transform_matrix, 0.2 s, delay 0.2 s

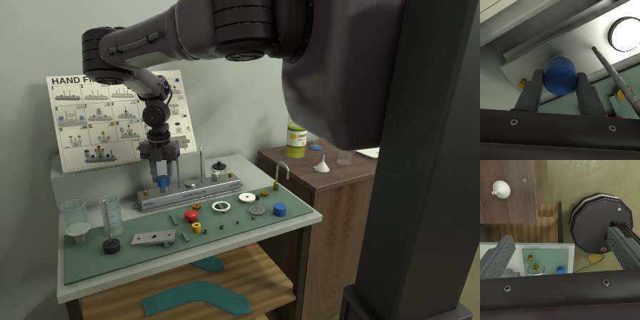R 420 -331 363, -1 0 -100, -96 -26 1, 110. L 539 333 85, 0 0 -100, -39 -92 0, 38. Camera -404 382 531, 88 -28 -39, -31 -95 1
right matrix: 0.262 -0.965 -0.007 0.420 -0.965 -0.263 0.004 -0.331 -0.005 0.006 -1.000 0.363; gripper: 0.110
left matrix: 0.921 -0.390 0.000 0.539 -0.390 -0.921 0.002 0.333 -0.001 -0.002 -1.000 0.085; gripper: 0.038

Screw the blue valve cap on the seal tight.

right matrix: 0.263 -0.965 -0.007 0.420 -0.965 -0.263 0.004 -0.332 -0.006 0.006 -1.000 0.363
left matrix: 0.366 -0.931 0.000 0.541 -0.931 -0.366 0.001 0.335 -0.001 -0.001 -1.000 0.085; gripper: 0.031
